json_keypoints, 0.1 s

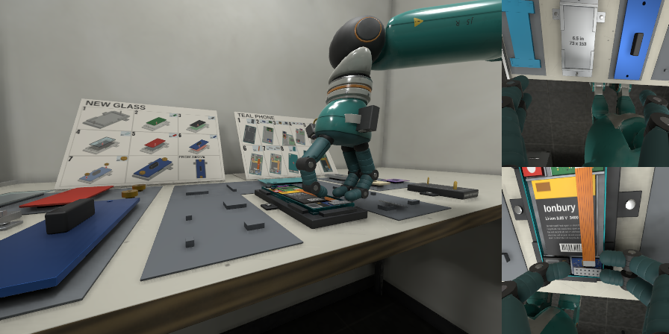R 368 -242 21, -1 15 -99, 0 -99 -15, 30, tips 0 -25 129, 12 23 130, -12 23 130. L 367 217 214, 0 0 -100, 0 -100 0, 126, tips 0 75 145, 12 -74 147, -12 -74 147. Base. Camera 178 -33 91, 93 -36 -8, -36 -93 0
{"right": {"points": [369.2, -260.3, 139.2, 368.3, -217.2, 24.5, 368.4, -266.9, 16.8], "thumb": [0.0, -24.6, 129.3], "index": [11.5, 22.9, 130.2], "middle": [-11.5, 22.8, 130.4]}, "left": {"points": [366.6, 217.4, 334.4, 366.7, 144.3, 214.5, 366.7, 290.4, 214.3], "thumb": [0.0, 75.1, 145.4], "index": [11.5, -74.0, 146.6], "middle": [-11.5, -74.0, 146.6]}, "base": [0.0, 0.0, 0.000]}

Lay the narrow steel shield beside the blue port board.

{"right": {"points": [369.3, -260.4, 141.2, 368.3, -217.0, 26.5, 368.4, -267.1, 18.8], "thumb": [0.0, -24.6, 129.6], "index": [11.5, 23.3, 130.6], "middle": [-11.5, 23.5, 130.6]}, "left": {"points": [366.9, 217.1, 334.3, 367.0, 144.0, 214.4, 366.9, 290.1, 214.3]}, "base": [-0.1, 0.0, 0.000]}
